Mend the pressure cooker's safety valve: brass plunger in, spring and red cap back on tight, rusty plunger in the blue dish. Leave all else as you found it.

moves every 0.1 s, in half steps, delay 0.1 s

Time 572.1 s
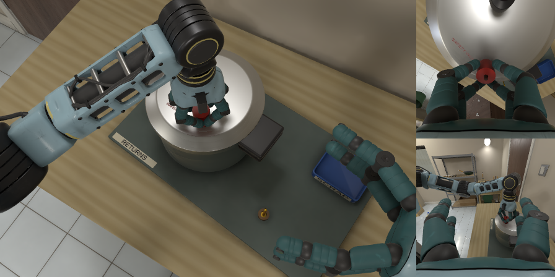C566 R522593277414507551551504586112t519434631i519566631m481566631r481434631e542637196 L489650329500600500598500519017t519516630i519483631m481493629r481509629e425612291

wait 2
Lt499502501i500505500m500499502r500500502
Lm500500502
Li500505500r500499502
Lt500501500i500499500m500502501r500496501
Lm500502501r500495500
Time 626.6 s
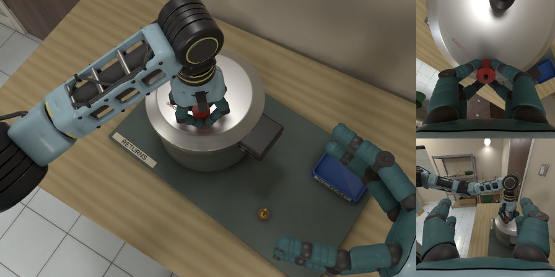C566 R522593277414507551551504586112t519434631i519566631m481566631r481434631e542637196 L489649330500600500598500519015t519517632i519485632m481494631r481509632e425612291

Lr500495500
Lt500493498i500508497m500504498r500494497
Lt500488496i500515494m500511494r500487493
Lt500486495i500520492m500517491r500482490
Lm500516491r500483491
Li500518492m500513493r500488493
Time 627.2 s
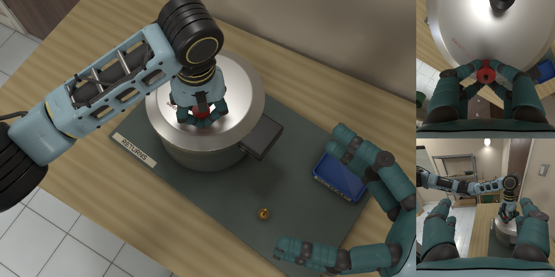C566 R522593277414507551551504586112t519434631i519566631m481566631r481434631e542637196 L489650330500600500598500519010t519513631i519487631m481498629r481504630e425612291

Lm500513492r500487492
Lr500487493
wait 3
Lt499491497i500513495m500510495r500490495
Lt500497499i500505498m500503498r500497498
Lt500501500i500499500m500499500r500501500
Lt500503500i500497500m500497500r500504500
Lt500505500i500495500m500495500r500505500
Lt499506500i500495500m500486501r500512501
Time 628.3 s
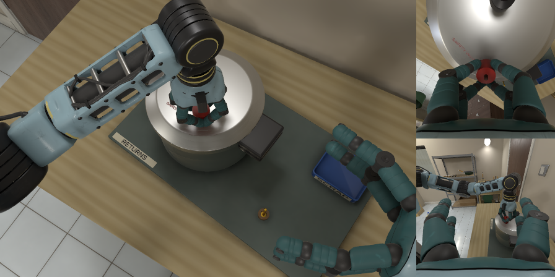C566 R522593277414507551551504586112t519434631i519566631m481566631r481434631e542637196 L489650330500600500598500519017t519517631i519484631m481496629r481507629e425612291

Li500495500m500483501r500514501
Lt499499500i500499500m500484501r500514501
Li500501500m500493501r500506501
Lm500500501r500500501
